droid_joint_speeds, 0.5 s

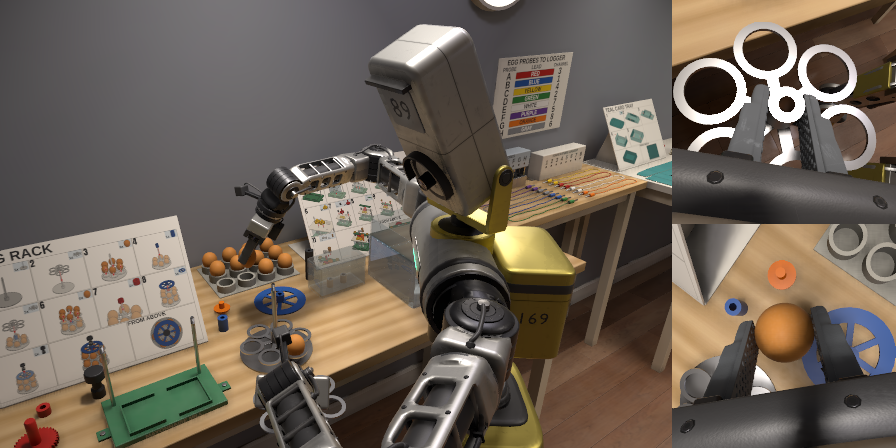R joints 94 69 -90 117 -111 77 57, 479 -302 1050, 47 -6 -88, -11 -99 1, 41. L joints 91 68 -110 135 -78 35 -36, 304 92 988, 2 -72 -70, -100 -3 0, 23. Torso joints 458. Base. Camera 197 770 1617, 6 -91 -41, -100 -7 0

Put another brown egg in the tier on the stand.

[0.19, -0.60, -0.01, 0.24, 0.07, 0.38, 0.80, 0.67, 0.00, 0.00, 0.00, 0.00, 0.00, 0.00, 0.00, 1.00, -0.001, 0.000, 0.000, 0.000]
